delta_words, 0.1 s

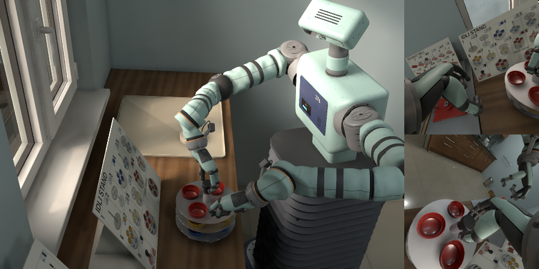R 60 895 1005, 0 100 0, 51 0 -86, 41, tips 12 12 104, 18 66 106, 3 66 105. L 101 837 825, -11 94 33, 96 2 27, 26, tips 13 -13 91, 13 -66 92, 6 -37 63. Base. Camera 1070, 3 58 81, 100 -5 0

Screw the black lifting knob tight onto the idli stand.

R right 1 near 2 ccw 15 close 9t500505500i500494500m500495500 L right 0 close 1t500500500i500500500m500500500 B500500500
